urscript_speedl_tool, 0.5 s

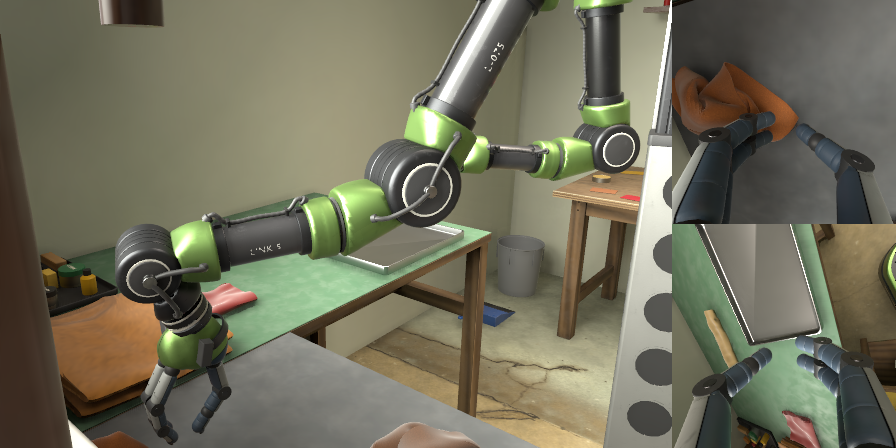R 124 375 1294, -25 87 43, 45 50 -75, 26, tips 0 -22 145, 12 21 147, -12 21 147. L -206 482 656, -17 98 -12, 79 21 57, 23, tips 0 22 146, 12 -18 147, -12 -19 147. Base. Camera 534, 0 30 95, 100 1 0

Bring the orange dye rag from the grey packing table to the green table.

speedl(in_tool([0.000, 0.000, 0.000, 0.00, 0.00, 0.00]), a=5) # right
rq_move(202) # right
set_thumb([0.000, 0.000, 0.000]) # right
set_index([0.000, 0.000, 0.000]) # right
set_middle([0.000, 0.000, 0.000]) # right
speedl(in_tool([-0.005, -0.005, 0.005, -0.07, -0.03, -0.23]), a=5) # left
rq_move(192) # left
set_thumb([0.000, 0.002, 0.000]) # left
set_index([0.000, 0.000, 0.000]) # left
set_middle([0.000, 0.000, 0.000]) # left
set_base([0.000, 0.000, 0.000])
